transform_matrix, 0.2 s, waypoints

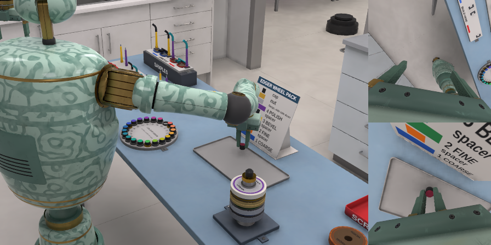R 463 -464 42, 0 0 -100, 12 -99 0, 19. L 394 483 336, 0 0 -100, 23 -97 0, 110. Base. Camera -941 -879 911, 80 37 -47, 42 -91 0
right matrix: 0.993 0.122 -0.001 0.463 0.122 -0.993 0.000 -0.464 -0.001 0.000 -1.000 0.042; gripper: 0.019
left matrix: 0.973 0.230 -0.002 0.394 0.230 -0.973 0.000 0.483 -0.001 0.000 -1.000 0.336; gripper: 0.110
base: 0.000 0.000 0.000

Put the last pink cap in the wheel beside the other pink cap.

right matrix: 0.980 0.200 -0.002 0.467 0.200 -0.980 0.000 -0.439 -0.002 0.000 -1.000 0.071; gripper: 0.000
left matrix: 0.973 0.230 -0.001 0.394 0.230 -0.973 0.000 0.483 -0.001 0.000 -1.000 0.336
